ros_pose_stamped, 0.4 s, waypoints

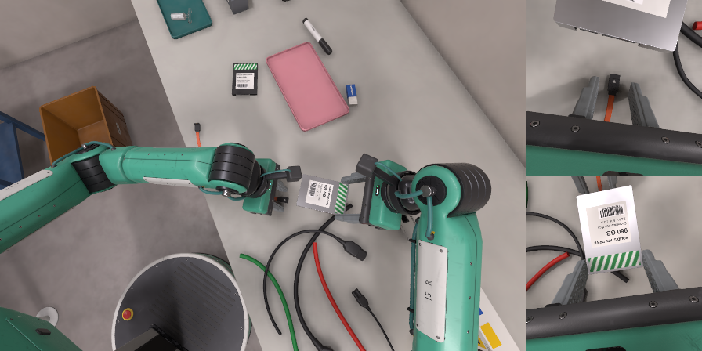R 623 -250 107, -15 44 -88, 95 32 1, 69. L 569 -129 20, 16 -40 -90, -93 -37 0, 38. Camera 454 -187 666, 21 18 -96, 54 -84 -4
right_pose: {position: {x: 0.6233, y: -0.2497, z: 0.1066}, orientation: {x: -0.564, y: -0.790, z: -0.142, w: 0.194}}
right_gripper: {position: 0.0689}
left_pose: {position: {x: 0.5693, y: -0.1289, z: 0.0197}, orientation: {x: 0.808, y: -0.548, z: 0.182, w: 0.122}}
left_gripper: {position: 0.0378}

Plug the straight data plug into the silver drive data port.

right_pose: {position: {x: 0.6233, y: -0.2498, z: 0.1067}, orientation: {x: -0.563, y: -0.790, z: -0.142, w: 0.194}}
right_gripper: {position: 0.0589}
left_pose: {position: {x: 0.5694, y: -0.1286, z: 0.0127}, orientation: {x: 0.808, y: -0.548, z: 0.182, w: 0.121}}
